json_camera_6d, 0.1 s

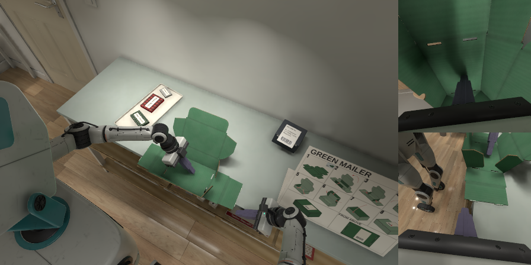R 172 345 975, -58 21 79, 43 -74 52, 0. L -34 173 1039, 45 66 60, 42 -75 51, 0. Base. Camera 1776, 2 -56 -83
{"right": {"position": [0.172, 0.345, 0.975], "rotation": [-0.693, -0.640, -0.333, 0.434, -0.739, 0.515], "gripper": 0.000}, "left": {"position": [-0.034, 0.173, 1.039], "rotation": [-0.789, -0.024, 0.614, 0.420, -0.751, 0.510], "gripper": 0.000}, "base": [0.000, 0.000, 0.000]}

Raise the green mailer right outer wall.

{"right": {"position": [0.146, 0.329, 0.976], "rotation": [-0.685, -0.639, -0.350, 0.434, -0.743, 0.509], "gripper": 0.000}, "left": {"position": [-0.036, 0.178, 1.044], "rotation": [-0.793, -0.026, 0.609, 0.421, -0.745, 0.517], "gripper": 0.000}, "base": [0.000, 0.000, 0.000]}
